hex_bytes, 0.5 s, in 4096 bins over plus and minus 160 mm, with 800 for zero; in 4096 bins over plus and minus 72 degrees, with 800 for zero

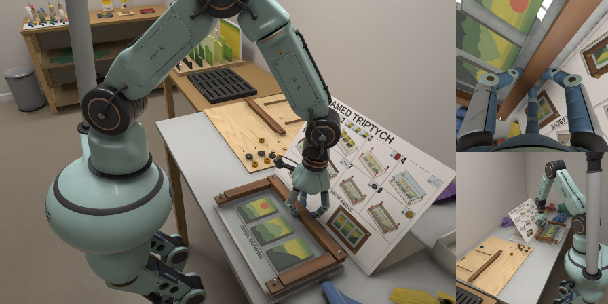R 195 618 585, -4 100 -3, 90 5 43, 32, tips 0 -24 148, 19 14 147, -20 13 147. Base. Camera 1478, 0 59 81, 100 1 0

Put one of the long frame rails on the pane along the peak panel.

8067FD82D7C18017F2E0D800800800800800800800800800800800800
